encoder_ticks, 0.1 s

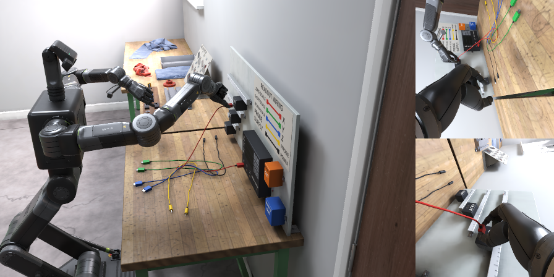R joints 95 9 -64 52 80 -55 -65, 704 25 274, 72 0 -69, 0 100 0, 8, tips 15 30 124, 16 61 125, 6 45 63, -10 42 56, -22 41 51. L joints 95 102 -79 140 86 -44 -42, 374 325 194, 66 24 -71, -34 94 -1, 19, tips 15 -23 124, 15 -71 125, 6 -43 74, -10 -40 66, -21 -39 60. Torso joints 292. Base. Camera 374 -1554 908, 13 89 -44, 99 -16 -3
3125,2145,1317,2642,2960,1418,1306,8,15,30,124,16,61,125,6,45,63,-10,42,56,-22,41,51,3129,3211,1144,3638,3029,1543,1565,19,15,-23,124,15,-71,125,6,-43,74,-10,-40,66,-21,-39,60,292,0,0,2048

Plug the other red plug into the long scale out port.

3127,2138,1320,2626,2963,1418,1294,0,18,54,116,20,39,116,6,45,64,-11,42,56,-21,41,51,3129,3211,1144,3638,3028,1543,1566,19,15,-23,124,15,-71,125,6,-43,74,-10,-40,66,-21,-39,59,292,0,0,2048
